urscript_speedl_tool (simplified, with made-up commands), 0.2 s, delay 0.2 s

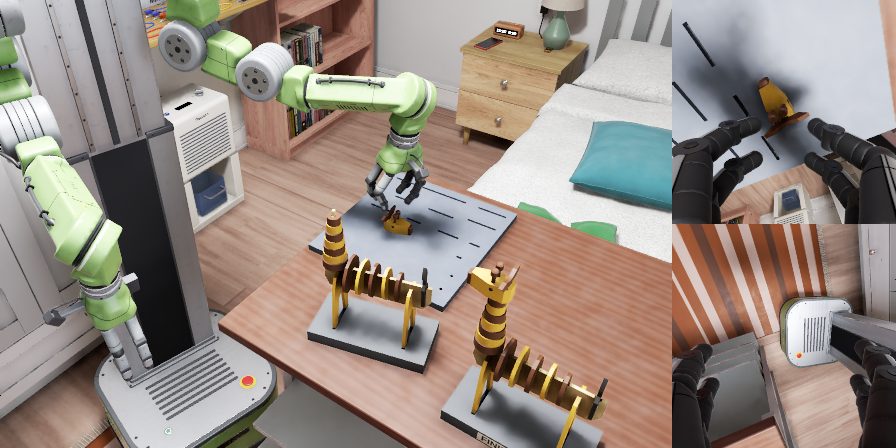R -393 763 675, -14 97 18, -61 -23 76, 126, tips 18 -74 147, 18 74 147, -18 74 147, -18 -74 147. L 104 755 1052, -10 99 10, -90 -5 -44, 42, tips 18 29 147, 18 -29 147, -18 -28 146, -18 29 147. Base. Camera 855, -2 62 79, 100 3 0

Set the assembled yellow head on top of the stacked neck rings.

right: speedl(in_tool([0.000, 0.000, 0.000, 0.00, 0.00, 0.00]), a=5)
right: rq_move(0)
right: set_thumb([0.000, 0.000, 0.000])
right: set_index([0.000, 0.000, 0.000])
right: set_middle([0.000, 0.000, 0.000])
right: set_ring([0.000, 0.000, 0.000])
left: speedl(in_tool([-0.010, 0.007, 0.005, -0.08, -0.07, -0.72]), a=5)
left: rq_move(171)
left: set_thumb([0.000, 0.000, 0.000])
left: set_index([0.000, 0.000, 0.000])
left: set_middle([0.000, 0.000, 0.000])
left: set_ring([0.000, 0.000, 0.000])
set_base([0.000, 0.000, 0.00])
